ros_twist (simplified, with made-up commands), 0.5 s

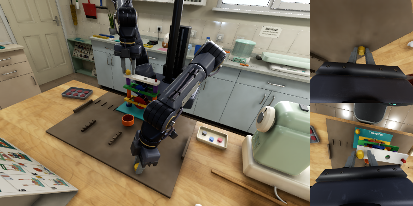R 385 -74 224, -1 0 -100, -26 96 0, 36. L 682 154 26, 18 -18 -97, 71 71 0, 23. Base. Camera 935 298 491, -77 -31 -56, -42 90 7

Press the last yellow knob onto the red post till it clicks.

right_twist: {linear: {x: 0.038, y: 0.010, z: 0.017}, angular: {x: -0.01, y: -0.01, z: 0.01}}
right_gripper: {position: 0.036}
left_twist: {linear: {x: -0.006, y: -0.003, z: 0.037}, angular: {x: 0.00, y: 0.00, z: 0.00}}
left_gripper: {position: 0.000}
cmd_vel: {linear: {x: 0.000, y: 0.000}, angular: {z: 0.000}}
